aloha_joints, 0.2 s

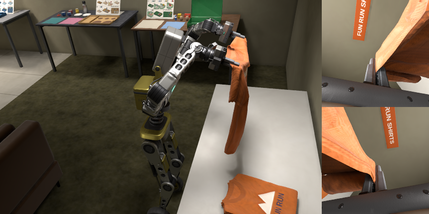R joints 153 38 -102 98 81 -74 -28, 490 -158 1496, 95 -1 -32, 32 0 95, 3. L joints 152 42 -101 99 80 -74 -32, 488 184 1497, 95 0 -32, -32 0 -95, 3. Torso joints 478. Base. Camera 573 -1414 2133, -30 77 -57, 95 31 -9
[2.659, 0.741, -1.759, 1.723, 1.402, -1.296, -0.555, 0.02, 2.665, 0.663, -1.774, 1.702, 1.406, -1.300, -0.496, 0.02, 0.478, 0.000, 0.000, 0.000]

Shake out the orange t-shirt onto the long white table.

[2.658, 0.743, -1.559, 1.707, 1.438, -1.485, -0.605, 0.00, 2.669, 0.670, -1.580, 1.687, 1.442, -1.486, -0.548, 0.00, 0.477, 0.000, 0.000, 0.000]
